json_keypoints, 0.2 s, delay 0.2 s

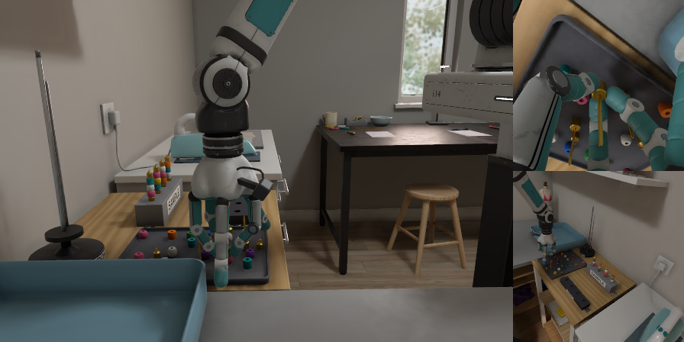R 600 105 51, 0 0 -100, 89 -45 0, 9, tips 0 -12 146, 100 -32 140, 8 11 146, -7 10 146, -100 -32 140. Base. Camera 632 669 313, -14 -96 -24, -99 15 -2
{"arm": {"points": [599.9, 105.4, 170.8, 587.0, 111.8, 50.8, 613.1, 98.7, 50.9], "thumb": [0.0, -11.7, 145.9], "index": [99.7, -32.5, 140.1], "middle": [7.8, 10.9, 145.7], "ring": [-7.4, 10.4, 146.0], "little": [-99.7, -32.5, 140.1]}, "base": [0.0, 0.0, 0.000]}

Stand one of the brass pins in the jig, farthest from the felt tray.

{"arm": {"points": [599.8, 94.1, 182.2, 590.7, 98.3, 62.3, 608.5, 89.2, 62.2], "thumb": [0.0, -0.4, 139.3], "index": [99.6, -32.4, 140.6], "middle": [1.6, 2.6, 140.3], "ring": [-0.9, 1.9, 140.4], "little": [-99.6, -32.4, 140.6]}, "base": [-0.1, 0.0, 0.000]}
